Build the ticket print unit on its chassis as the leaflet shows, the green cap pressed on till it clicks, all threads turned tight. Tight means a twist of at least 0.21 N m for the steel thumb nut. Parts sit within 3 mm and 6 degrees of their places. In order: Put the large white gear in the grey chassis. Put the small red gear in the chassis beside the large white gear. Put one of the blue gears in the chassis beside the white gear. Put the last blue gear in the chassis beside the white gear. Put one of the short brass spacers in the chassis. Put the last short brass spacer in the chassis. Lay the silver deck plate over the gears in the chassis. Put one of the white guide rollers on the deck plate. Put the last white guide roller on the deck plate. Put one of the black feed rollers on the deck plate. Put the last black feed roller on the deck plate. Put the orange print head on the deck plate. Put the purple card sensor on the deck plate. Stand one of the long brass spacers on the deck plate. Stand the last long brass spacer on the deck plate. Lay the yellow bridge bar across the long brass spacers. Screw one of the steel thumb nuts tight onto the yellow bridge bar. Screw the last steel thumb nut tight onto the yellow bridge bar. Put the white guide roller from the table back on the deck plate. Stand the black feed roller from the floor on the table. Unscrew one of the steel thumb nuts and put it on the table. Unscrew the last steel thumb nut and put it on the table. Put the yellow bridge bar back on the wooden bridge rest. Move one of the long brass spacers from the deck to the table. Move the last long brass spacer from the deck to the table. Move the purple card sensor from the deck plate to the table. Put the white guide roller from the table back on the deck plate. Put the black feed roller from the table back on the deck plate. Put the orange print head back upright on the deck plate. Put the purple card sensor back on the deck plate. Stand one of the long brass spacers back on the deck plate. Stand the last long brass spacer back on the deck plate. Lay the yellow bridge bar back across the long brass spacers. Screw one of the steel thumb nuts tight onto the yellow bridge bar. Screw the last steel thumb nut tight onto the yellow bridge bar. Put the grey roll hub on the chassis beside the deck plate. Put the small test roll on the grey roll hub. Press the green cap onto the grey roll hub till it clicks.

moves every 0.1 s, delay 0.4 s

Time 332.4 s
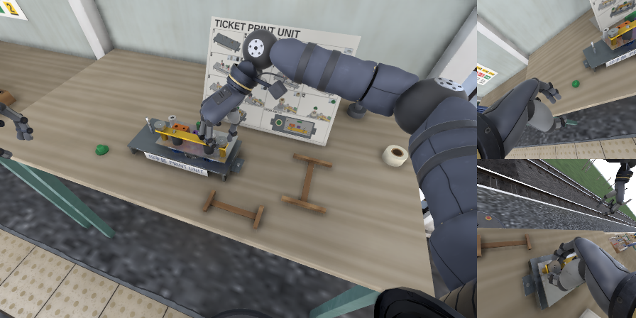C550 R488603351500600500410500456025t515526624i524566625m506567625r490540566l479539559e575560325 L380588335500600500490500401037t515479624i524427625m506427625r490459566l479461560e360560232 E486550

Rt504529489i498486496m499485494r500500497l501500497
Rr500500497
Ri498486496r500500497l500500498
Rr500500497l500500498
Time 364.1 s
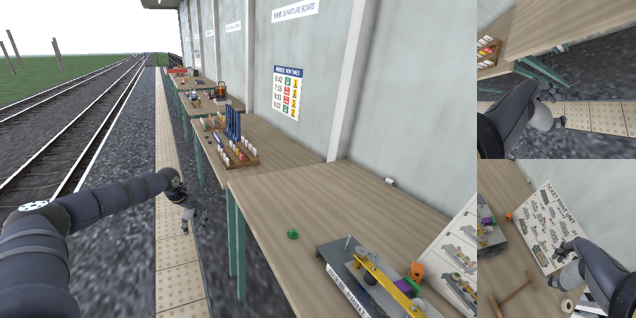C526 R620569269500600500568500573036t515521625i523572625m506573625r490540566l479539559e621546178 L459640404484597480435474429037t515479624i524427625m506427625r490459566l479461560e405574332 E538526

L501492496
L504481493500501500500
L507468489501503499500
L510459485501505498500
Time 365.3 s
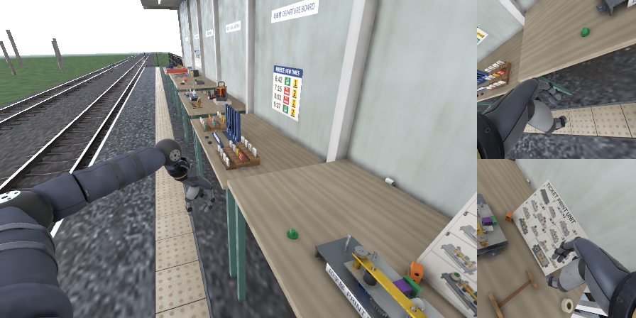C526 R620569269500600500568500573036t515521625i523572625m506573625r490540566l479539559e621546178 L468612396484598488424480438037t515479624i524427625m506427625r490459566l479461560e400566329 E538526

L542491469501512495500e525507518
L543494469501512495500e529507520
L543494469501513495500
L543494469501513495500
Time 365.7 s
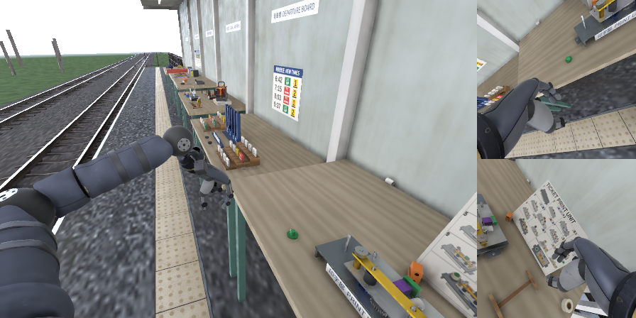C526 R620569269500600500568500573036t515521625i523572625m506573625r490540566l479539559e621546178 L484600384488599494413486453037t515479624i524427625m506427625r490459566l479461560e401566331 E538526

L543494469501512496500
L543495469500511496500
L541495471500508496500
L537495473500506497500
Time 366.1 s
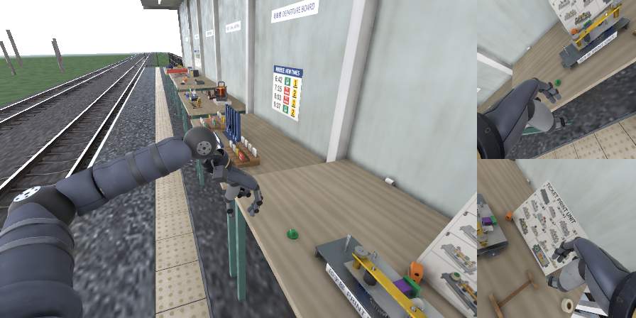C526 R620569269500600500568500573036t515521625i523572625m506573625r490540566l479539559e621546178 L501597372493600498406493467037t515479624i524427625m506427625r490459566l479461560e408568336 E538526

L527496479e542500515
Re498501493 L517498487
L507500494
L501501498
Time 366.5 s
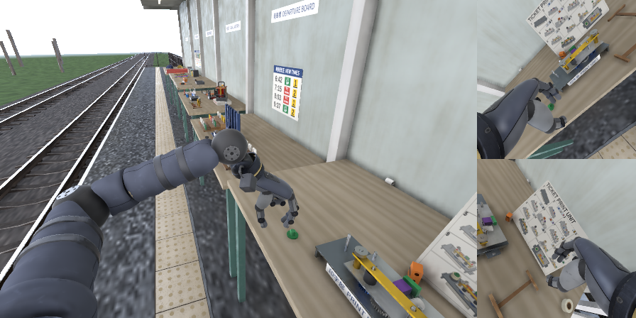C526 R620569269500600500568500573036t515521625i523572625m506573625r490540566l479539559e621546178 L520594359498600500401498484037t515479624i524427625m506427625r490459566l479461560e421571342 E538526

hold
hold
hold
B500500506
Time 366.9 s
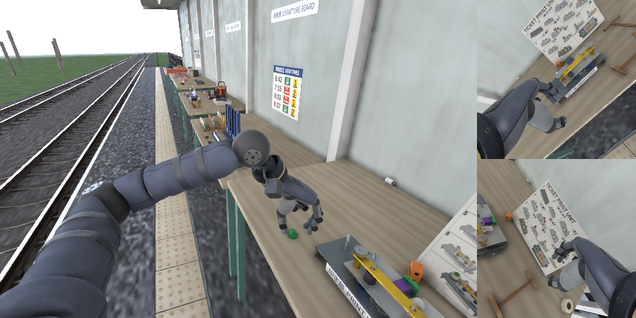C526 R620569269500600500568500573036t515521625i523572625m506573625r490540566l479539559e621545177 L532591351500600500401500487037t515479624i524427625m506427625r490459566l479461560e428571345 E538526

B500500516
B500500529
R496500503 L496502502 B500500540
L495502502 B500500550
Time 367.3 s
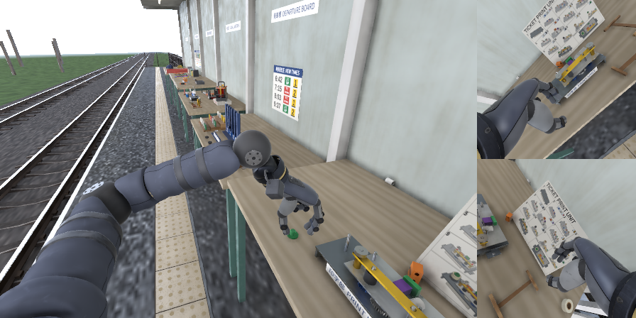C526 R620569269500600500568500573036t515521625i523572625m506573625r490540566l479539559e621545177 L532592351500600500401500487037t515479624i524427625m506427625r490459566l479461560e429571345 E538526

L496501501 B500500559
B500500566
B501500571
R497500501 L497501500 B501500574
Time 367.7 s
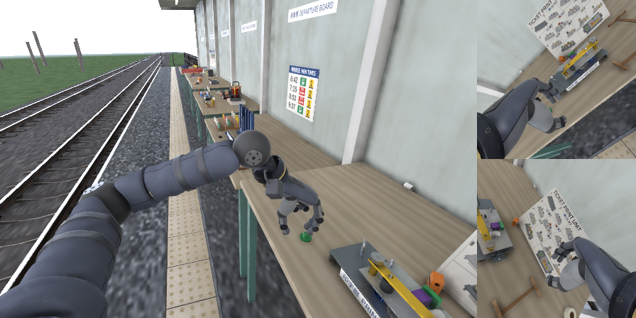C526 R620569269499600500568500573036t515521625i523572625m506573625r490540566l479539559e621545178 L532592351500600500401500487037t515479624i524427625m506427625r490459566l479461560e428571345 E538526

B500500578
B499500579
B499500579
B499500576
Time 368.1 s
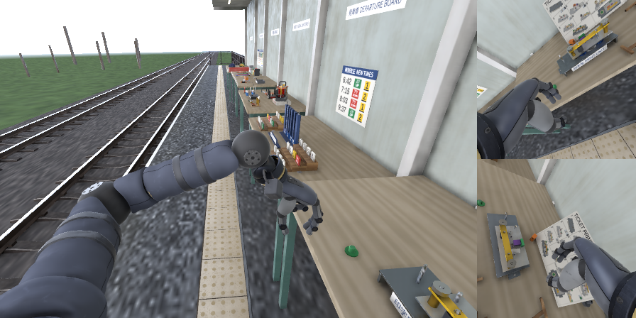C526 R620569269500600500568500573036t515521625i523572625m506573625r490540566l479539559e621545178 L532591351500600500401500487037t515479624i524427625m506427625r490459566l479461560e429571345 E538526

B500500571
B501500565
B500500558
B499500550
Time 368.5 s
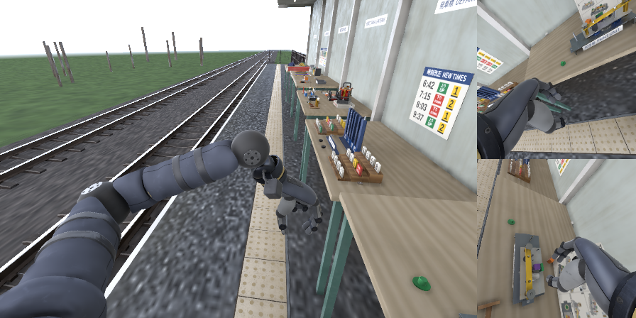C526 R620569270499600500568500573036t515521625i523572625m506573625r490540566l479539559e622544181 L531592351500600500401500487037t515479624i524427625m506427625r490459566l479461560e424571343 E538526

L511501497 B500500537
R512505495 L512501496 B500500525
R512506497 L512502498 B501500514
R505503499 L505502500 B502500505
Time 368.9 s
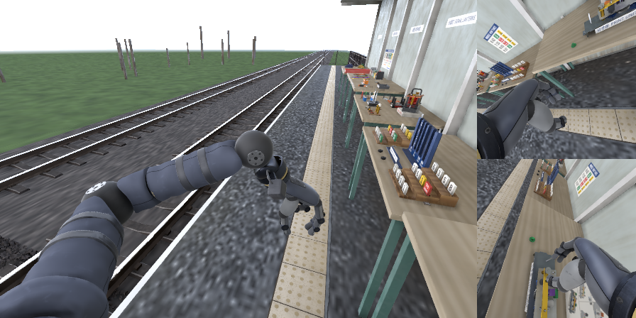C526 R624568269501600500568500574036t515521625i523572625m506573625r490540566l479539559e628545176 L535592351501600500401501487037t515479624i524427625m506427625r490459566l479461560e437571344 E538526

B506500500
B513500499
B521500499
B529500499
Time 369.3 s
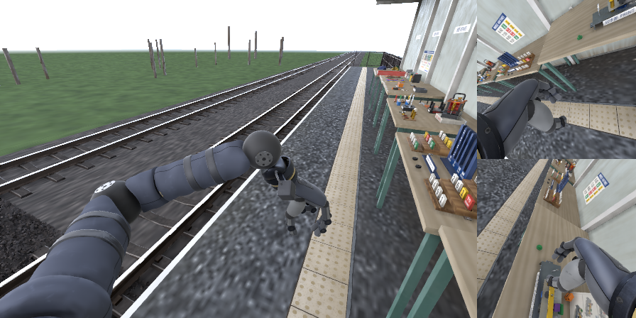C526 R626570269499600500568501573036t515521625i523572625m506573625r490540566l479539559e626546175 L537592350500600500401500487037t515479624i524427625m506427625r490459566l479461560e438572346 E538526

B536500499
B542500499
B548500499
R498501501 B554500500
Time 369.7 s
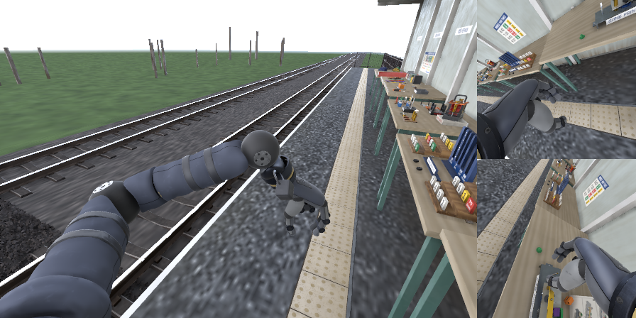C526 R626568269500600500568500573036t515521625i523572625m506573625r490540566l479539559e629546177 L537591351501600500401501487037t515479624i524427625m506427625r490459566l479461560e441572347 E538526

B559500500
B563500499
B567500499
B570500500
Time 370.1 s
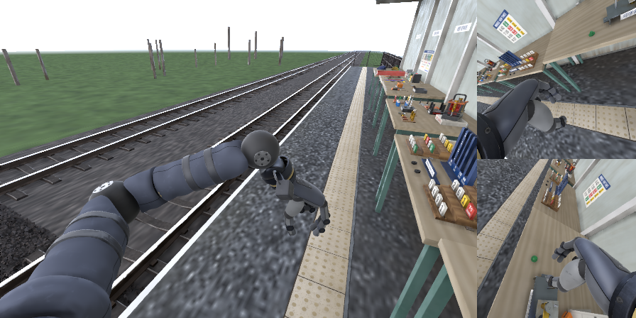C526 R625569269500600500568500573036t515521625i523572625m506573625r490540566l479539559e628546178 L537592351500600500401500487037t515479624i524427625m506427625r490459566l479461560e440572348 E538526

B571500500
B572500500
B573500500
B573500500
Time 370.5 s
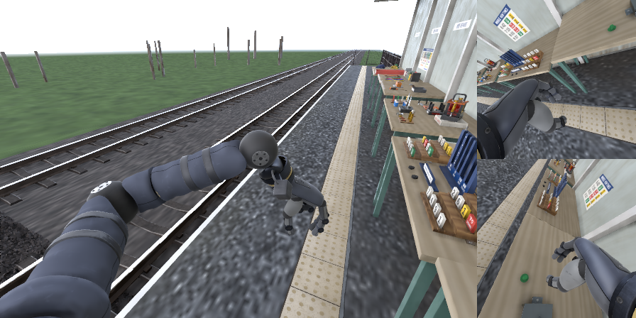C526 R623570269499600500568501573036t515521625i523572625m506573625r490540566l479539559e621546176 L534592351499600500401499487037t515479624i524427625m506427625r490459566l479461560e432571346 E538526

B572500498
B570500498
B567500499
B563500500
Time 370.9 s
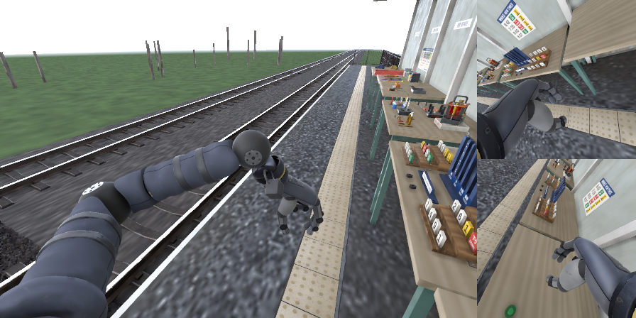C526 R621569269500600500568500573036t515521625i523572625m506573625r490540566l479539559e623545177 L532591351500600500401500487037t515479624i524427625m506427625r490459566l479461560e430571345 E538526

B559500500
B553500500
B548500500
B542500500
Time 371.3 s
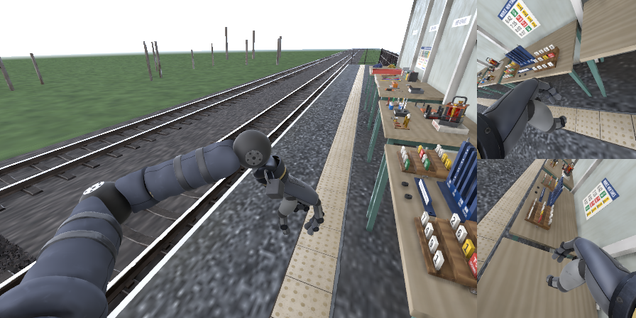C526 R620570269499600500568501573036t515521625i523572625m506573625r490540566l479539559e619545177 L532592351499600500401500487037t515479624i524427625m506427625r490459566l479461560e427571345 E538526

B536500500
B529500500
B522500500
B514500500
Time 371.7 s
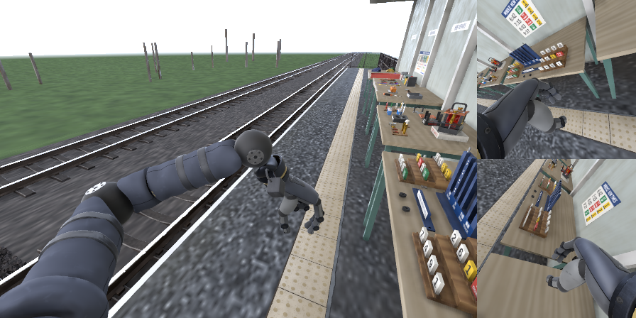C525 R622569271500600500568500573036t515521625i523572625m506573625r490540566l479539559e623544181 L533591353500600500401500487037t515479624i524427625m506427625r490459566l479461560e432572348 E538526

hold
B501500498
B500500493
B500500486
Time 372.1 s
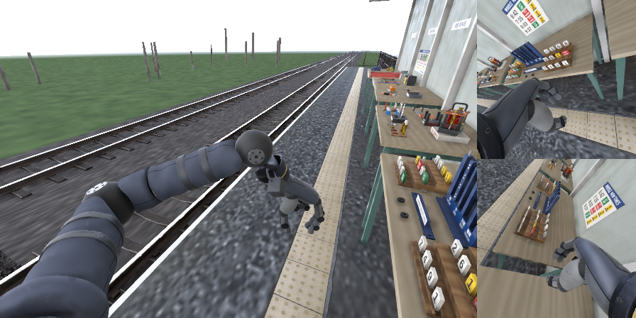C525 R622569271500600500568500573036t515521625i523572625m506573625r490540566l479539559e623544181 L533592353500600500401500487037t515479624i524427625m506427625r490459566l479461560e432571347 E538526

B500500479
R501501501 L501502501 B500500474
R500501500 B500500468
L499501500 B500500463
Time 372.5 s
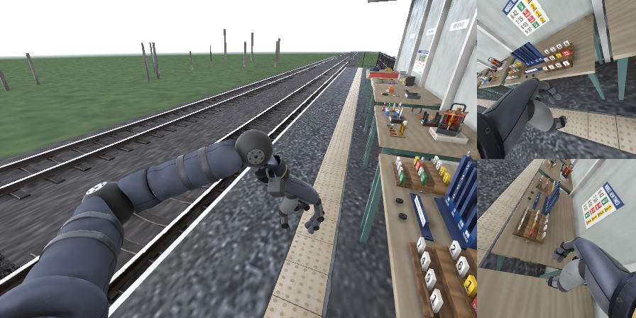C525 R622569271500600500568500573036t515521625i523572625m506573625r490540566l479539559e623544181 L533591353500600500401500487037t515479624i524427625m506427625r490459566l479461560e432571348 E538526

R498500500 B500500457
L499502500500501500500 B500500451
B500500445
R495498492 B499500442
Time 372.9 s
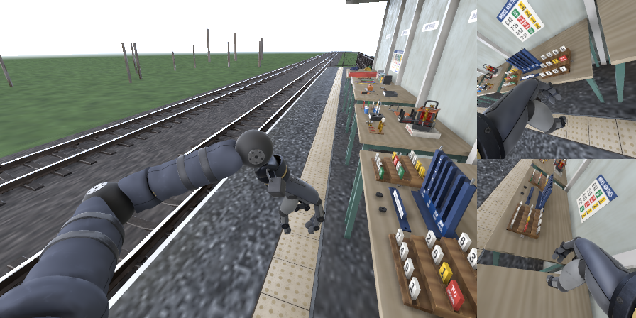C525 R622569271500600500568500573036t515521625i523572625m506573625r490540566l479539559e623544181 L534591353500600500401500487037t515479624i524427625m506427625r490459566l479461560e432571348 E538526

B499500438
L497500499 B500500434
B501500430
B500500426
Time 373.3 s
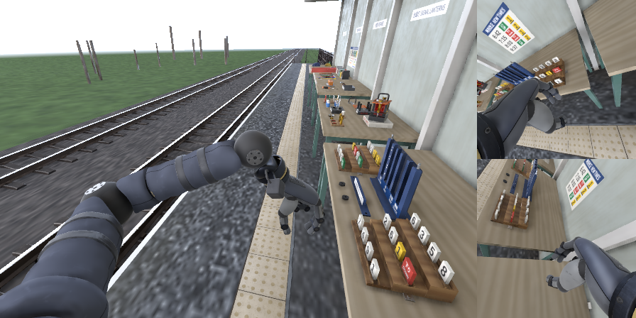C526 R621570269499600499568501573036t515521625i523572625m506573625r490540566l479539559e620545176 L532592351500600500401500488037t515479624i524427625m506427625r490459566l479461560e429571344 E538526

R498500500500501500500 B500500423
R497499497 B500500420
B500500418
B500500416
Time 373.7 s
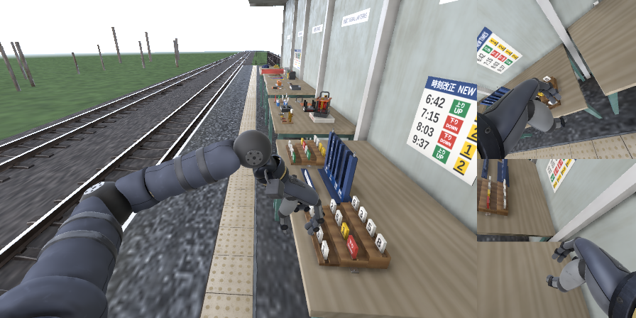C526 R621569269500600500568500573036t515521625i523572625m506573625r490540566l479539559e621545176 L532592351500600500401500488037t515479624i524427625m506427625r490459566l479461560e429571345 E538526

B500500416
B500500414
B500500412
B500500412
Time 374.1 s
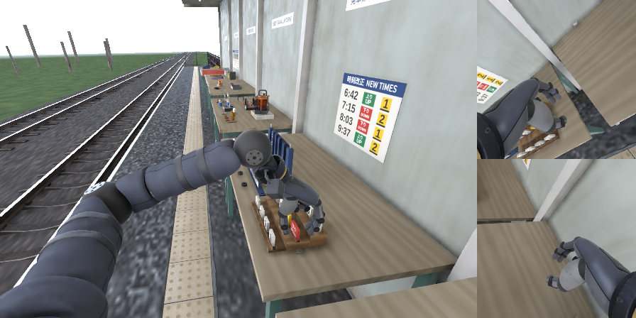C526 R621569268500600500569500573036t515521625i523572625m506573625r490540566l479539559e619545172 L532591351500600500401500488037t515479624i524427625m506427625r490459566l479461560e434571347 E538526

B500500413
R493498502 L494501502 B500500415
B500500416
B499500415
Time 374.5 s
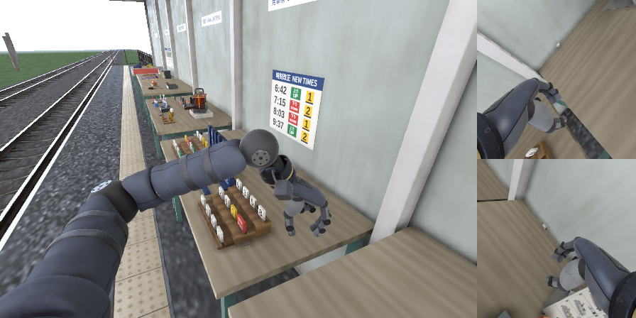C526 R624569266499600500569501573036t515521625i523572625m506573625r490540566l479539559e622546171 L535591348500600500401500488037t515479624i524427625m506427625r490459566l479461560e434571344 E538526

B499500416
B500500420
L496500499 B500500424
B500500428
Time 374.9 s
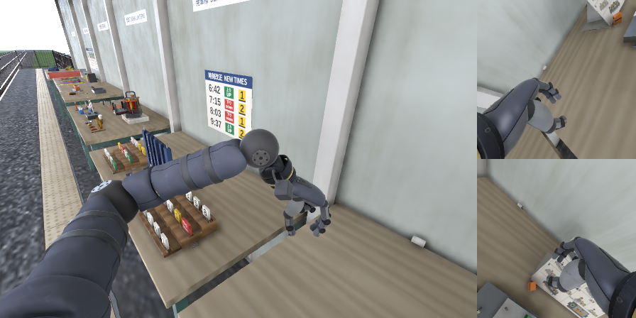C526 R624568266500600500569500573036t515521625i523572625m506573625r490540566l479539559e624546171 L536591348500600500401500488037t515479624i524427625m506427625r490459566l479461560e436570343 E538526

B501500432
B501500436
R499501499 B500500440
L498500499 B500500445
